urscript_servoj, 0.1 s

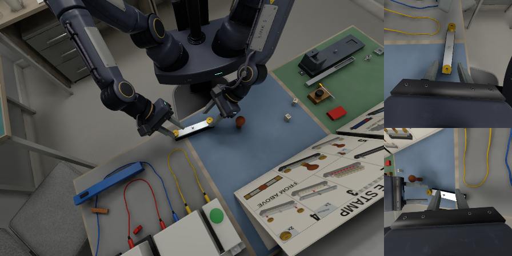R joints 20 20 19 107 7 41 -26, 476 -163 122, 23 50 -83, 33 -85 -42, 36. L joints -23 35 -6 112 -134 -27 -102, 432 -40 72, 12 -63 -77, -98 -19 1, 48. Torso joints 438. Camera 734 -87 705, -40 -3 -92, 18 98 -12
servoj([0.3509, 0.3457, 0.3380, 1.8649, 0.1291, 0.7197, -0.4560]) # right
rq_move(172) # right
servoj([-0.3989, 0.6054, -0.1014, 1.9617, -2.3427, -0.4776, -1.7760]) # left
rq_move(144) # left
set_torso([0.438])

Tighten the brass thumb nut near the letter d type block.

servoj([0.3718, 0.3439, 0.3831, 1.8752, 0.0561, 0.6898, -0.6722]) # right
servoj([-0.3769, 0.6092, -0.0833, 1.9648, -2.3298, -0.4678, -1.8115]) # left
